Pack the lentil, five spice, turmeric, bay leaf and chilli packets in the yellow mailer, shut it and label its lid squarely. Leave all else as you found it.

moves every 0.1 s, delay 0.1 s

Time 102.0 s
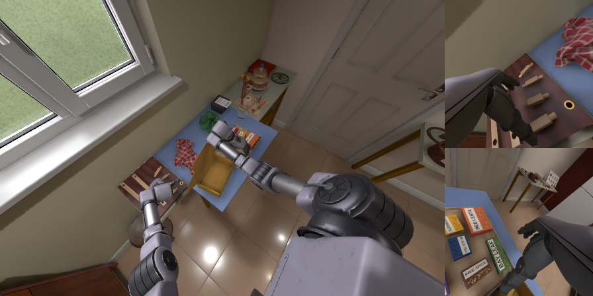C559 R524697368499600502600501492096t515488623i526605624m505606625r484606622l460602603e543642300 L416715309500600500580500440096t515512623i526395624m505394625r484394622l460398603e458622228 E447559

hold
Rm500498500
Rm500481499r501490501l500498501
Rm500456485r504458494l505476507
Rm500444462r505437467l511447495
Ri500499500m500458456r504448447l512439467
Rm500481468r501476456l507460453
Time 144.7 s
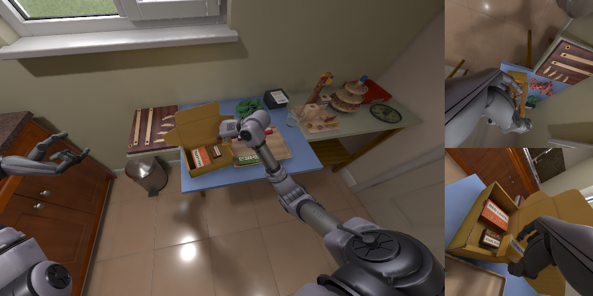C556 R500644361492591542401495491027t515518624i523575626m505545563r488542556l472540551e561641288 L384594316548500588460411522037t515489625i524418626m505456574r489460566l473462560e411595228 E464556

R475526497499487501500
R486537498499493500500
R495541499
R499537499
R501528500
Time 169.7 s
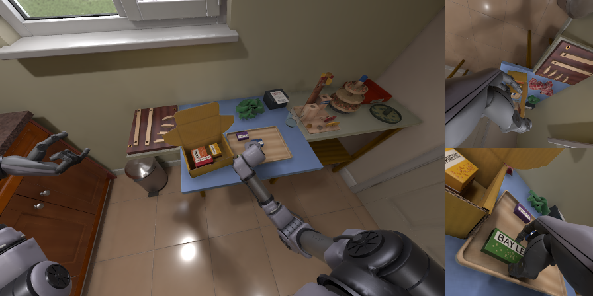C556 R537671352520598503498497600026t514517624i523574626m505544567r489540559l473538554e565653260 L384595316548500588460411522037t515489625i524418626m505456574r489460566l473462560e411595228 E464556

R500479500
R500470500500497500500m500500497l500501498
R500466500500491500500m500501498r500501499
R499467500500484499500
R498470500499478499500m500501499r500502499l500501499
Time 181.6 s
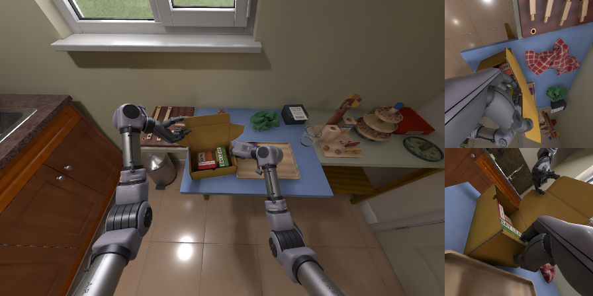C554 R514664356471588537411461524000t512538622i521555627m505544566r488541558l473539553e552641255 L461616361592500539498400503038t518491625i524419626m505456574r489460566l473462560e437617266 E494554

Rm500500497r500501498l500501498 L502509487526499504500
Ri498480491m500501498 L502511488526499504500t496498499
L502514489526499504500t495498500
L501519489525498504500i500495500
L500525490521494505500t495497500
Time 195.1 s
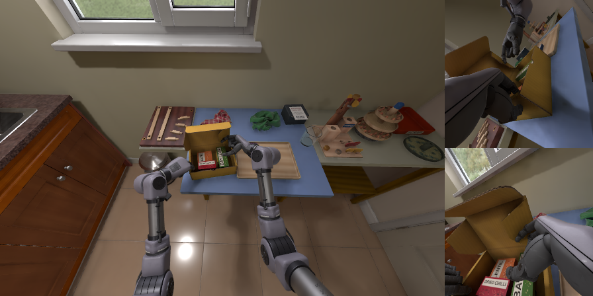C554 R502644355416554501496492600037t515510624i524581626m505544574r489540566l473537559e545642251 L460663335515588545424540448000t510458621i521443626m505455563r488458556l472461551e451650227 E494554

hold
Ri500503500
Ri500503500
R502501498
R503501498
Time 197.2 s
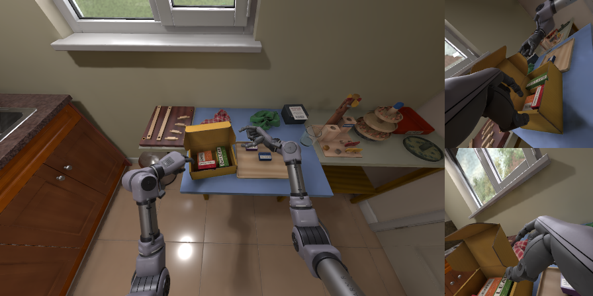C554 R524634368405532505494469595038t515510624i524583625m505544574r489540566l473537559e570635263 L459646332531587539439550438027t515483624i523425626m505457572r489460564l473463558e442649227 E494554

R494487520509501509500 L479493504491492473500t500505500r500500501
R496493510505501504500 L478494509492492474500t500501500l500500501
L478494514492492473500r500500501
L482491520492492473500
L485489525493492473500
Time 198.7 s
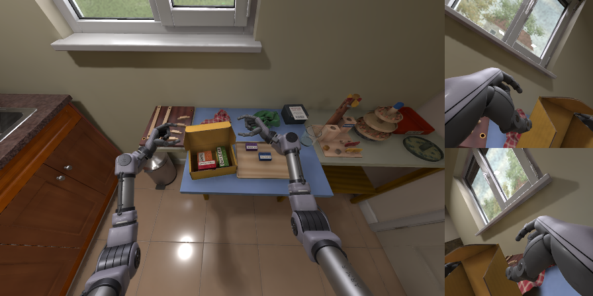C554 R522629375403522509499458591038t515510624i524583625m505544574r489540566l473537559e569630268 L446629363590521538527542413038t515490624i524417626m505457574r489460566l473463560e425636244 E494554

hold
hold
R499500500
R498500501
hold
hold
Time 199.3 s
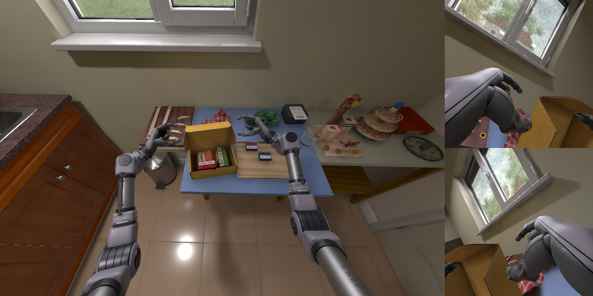C554 R521629375403522509499458591038t515510624i524583625m505544574r489540566l473537559e569630268 L446629363590521538527542413038t515490624i524417626m505457574r489460566l473463560e426636244 E494554

hold
R494500498501497500500 L507500500500502501500
R487500497502494498500 L514500501501505502500
R479499497504490496500 L523499502503509505500
R474499496506487494500 L528499503504512507500
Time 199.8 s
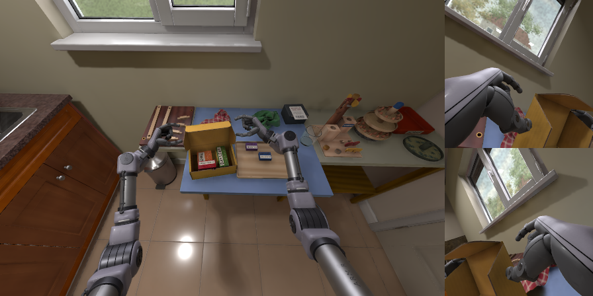C554 R516629374403524502491456589038t515510624i524583625m505544574r489540566l473537559e567627271 L451629363592524533520544413038t515490624i524417626m505457574r489460566l473463560e427635247 E494554

R474500492508487494500 L528500500506511508500
R476502488510490495500 L526501496508509508500
R485505482509495496500 L520504488507505507500
R492506478508499497500 L514505482506501506500
R497508477509502498500 L510508479507498505500
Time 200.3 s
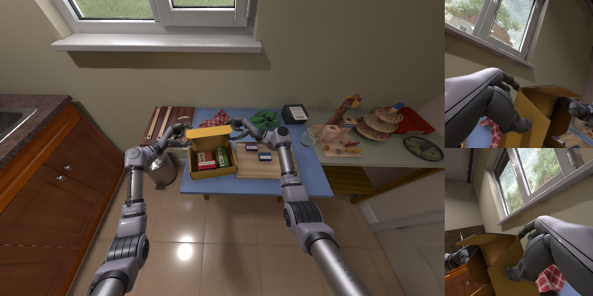C554 R507630367406533493475444579038t515510624i524583625m505544574r489540566l473537559e563628271 L463630359591533524502556417037t514489624i524417626m505457574r489460566l473463560e432635248 E494554

R499510478510503498500 L508510480509497505500
R501513482511503498500t500500501 L505514483510498505500t501501500
R502517485510502497500 L503517484509499506500
R505520487499500494500i500498501 L499520486498500506500i500501500
R508521488489498490500t500503500i499495500 L496520486487501506500t500497500i500505500
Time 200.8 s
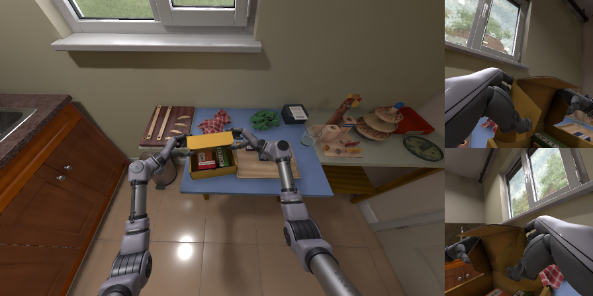C554 R508639357409541500472438573039t515510625i524585626m505544574r489540566l473537559e564637260 L464639350586541530498562422039t515490624i524415626m505457574r489460566l473463560e434643238 E494554

R511520489484498489500t501509499i499488499m500500497r500500498l500500498 L494520487481501506500t500491499i499511499m500500498r500499498l500500498
R511520491484500489500t501515498i499483498r500500497 L493520488481500506500t501485498i499517498m500500497r500500497
R509517493486501491500t501514498i499484498m500500497l500500497 L494518490484499504500t501487499m500500497l500500497
R506513495490501493500m500500497r500500497 L495514494488499502500m500500497r500500497
R503508498494501496500m500500497r500500497l500500498 L497508498493499501500i500505500m500500497r500500497l500500498
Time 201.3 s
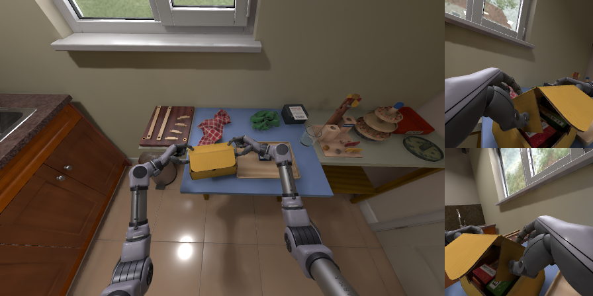C554 R513647353416553489465460585017t515525623i523570624m505544570r489540563l473537556e564639258 L461647345583553518494539408018t516476623i523429624m505456571r489460563l473463557e434645235 E494554

Rt500501500i500497500m500500497l500500498 Lt500499500m500500497l500500498
Rt500499501i500499501m500500497r500501497l500500498 Lm500500497r500500497l500500498
Rt500498501i500500501r500501499l500501499 Li500501500r500499498l500499498
Rt500497501m500499500r500501500 Lm500499500r500499500l500499500
Ri500501500m500500502r500500502l500501501 Lt500501501i500500501m500500502r500499502l500499501
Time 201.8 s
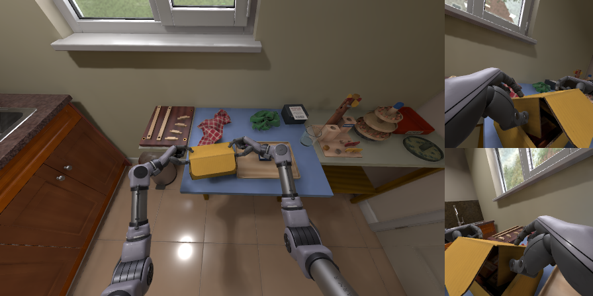C554 R513648353416554489465463586018t515524624i523570625m505544567r488541559l473538554e564639258 L461648344583553517495537407017t515476623i523430625m505456567r488459559l473462554e435645235 E494554

Rt500498500i500501500m500500503r500500503l500500502 Lm500500503r500500503l500500502
Rt500498500m500500503l500500502 Li500499500m500501503l500500502
Rt500501500i500499500m500500503r500500502l500500502 Lt500501500r500501502
Rt500501500 Lm500500502l500500502
R500500500501500500500t500501500i500499500r500499501l500500501 Lt500499500i500501500r500500502
R502497500503499500500t500494502i500506502m500500501r500499502l500499501 L500499500497502502500t500502500i500498500m500500502
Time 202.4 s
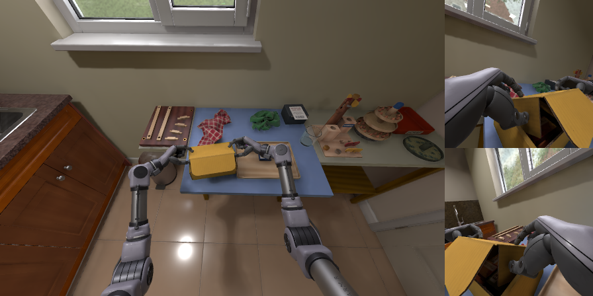C554 R513648353416554489465462586020t515522624i523571625m505544571r489541563l473538557e564639258 L461648345583553517495537407019t515477624i523429625m505457571r489460563l473462558e435644235 E494554

R505493499506498500500t500479502i502520502m500500502l500499502 L499497500494504503500t500509501i501492501m500500502r500500502l500501501
R509486499510497499500t501473500i503530500m500500503r500500502l500499502 L498495501489506505500t500514500i501488500m500500503r500500502l500501502
R511482498513496499500t501474498i503525498r500500502l500500502 L497495501486508506500t500514500i501489500
R509477493515495499500 L498495501487508506500t500508500i501492500r500500501
R504473488514495499500 L499498501490507504500t500503500i500495500
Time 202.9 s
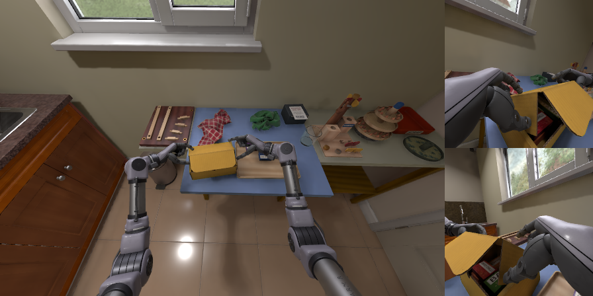C554 R517642353417556494460450577064t515494625i525601626m505544574r489540566l473537559e569639258 L460646344580560500483522404039t515490624i524416625m505457574r489460566l473463560e434639244 E494554

R499469480514495499500 L500499500493505503500
R494468477513496500500 L500500500496504502500
R489469475513496500500 L500500501497503501500
R484472476513495500500 L500500501498503501500i500501500
R472481478513495499500
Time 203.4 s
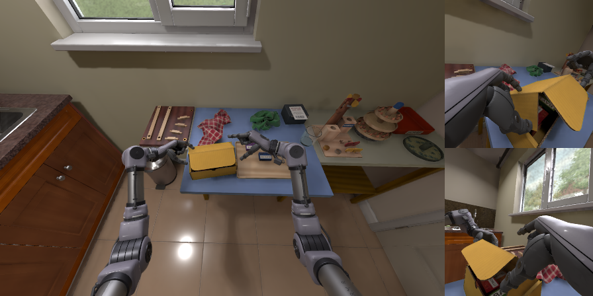C554 R514626342419558502454433559069t515490624i526603625m505544574r489540566l473538560e570642252 L459646344577563487475511404042t515492624i524413625m505457575r489460566l473463560e433634250 E494554

R461491481513495499500 Li500502500
R452499483513496500500 Li500502500
R452503485512496500500 Li500503500
R457506489510496499500
R467510495508497499500 Li500504501
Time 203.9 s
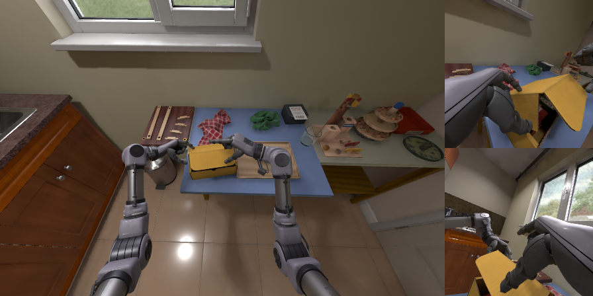C554 R493623334419558509449423538069t515490624i526603625m505544574r489540566l473538560e549645247 L459646344576563487474511404042t515492624i524413625m505457575r489460566l473463560e433634250 E494554

R480513504
R491514510
R497514515t499500500 L501501500499500500500i500503500
R498514516 Li500504500
R498515514501500500500 L500501498498500500500
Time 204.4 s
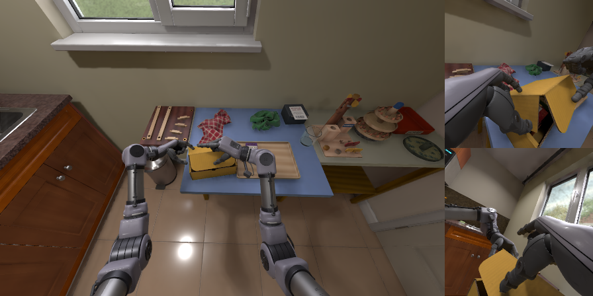C554 R485630337419558510448421533069t517489623i526603625m505544574r489540566l473538560e545643250 L460646344576563486474510404041t515492624i524415626m505457575r489460566l473463560e433634250 E494554

R499516511t498501500 L500503497497500500500
R500517504t497501500 L501507494494500499500
R501518497 L501510493490501498500i500503499
R501516493 L501510492489501498500
R501510494t497501500 L501509493491500499500
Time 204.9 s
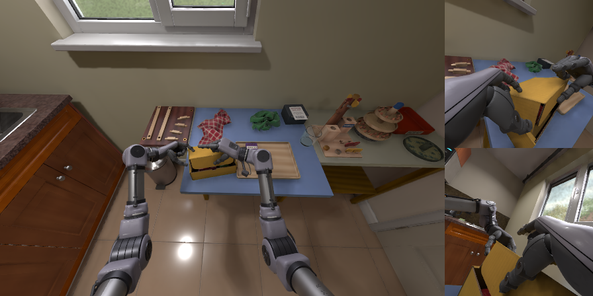C554 R485639340419558511448421533070t516489623i526603625m505544574r489540566l473538560e546644249 L460648342578560480474501403041t515492624i524414626m505457575r489460566l473463560e433634250 E494554

R501505496t497502500 L501507496
L501506497497500500500i499506500
Li499506500
Rt497504501 Li499507501
hold
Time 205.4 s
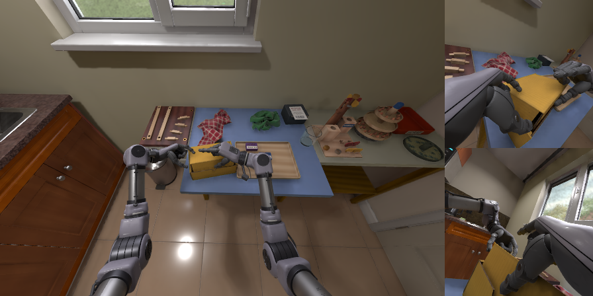C554 R485641338419558511448421533071t515487623i526603625m505544574r489540566l473538560e546644248 L460649341579557477474496403041t515492624i524413625m505457575r489460566l473463560e433634250 E494554

R501497496500499500500t497505501 L501504497498500501500i499508501
R502493492500498500500 L502506497497499501500i499508500
R502485493500498500500t498505501 L502507496496499500500
R502478497500498500500t500503500 L501506496496498500500
R500476507500498500500t501502500 L500504498496499500500
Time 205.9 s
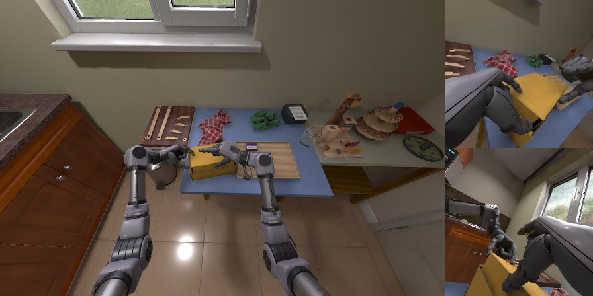C554 R486635336419558509448421532066t513492624i526603625m505544574r489540566l473538560e546644248 L460651340579556476476492403039t515492624i524418626m505457575r489460566l473463560e434635249 E494554

R499480517t501500500 L500503499
R497492522t502497500 Li500503500
R497506520 L500500500499500500500i500502500
R498517511 L499499499i500500499
R500520502t500499500 L498496499
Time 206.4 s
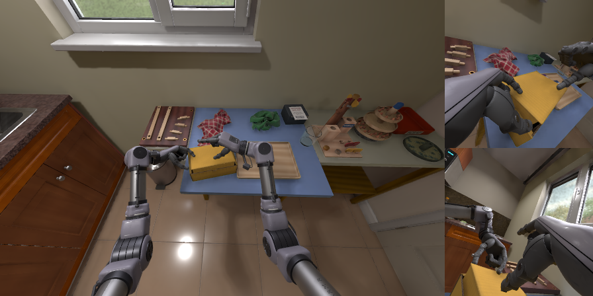C554 R485633345419558508447421531068t515490623i526603625m505544574r489540566l473538560e547639257 L460651340579555475477490403038t515491625i524420626m505457575r489460566l473463560e434635250 E494554

R501521496t500499500 L496494500i500498500
R501520495 L494493500i500496501
R501518497 L490493500
R500516498 L485493498i500498500
R500512498 L485494498
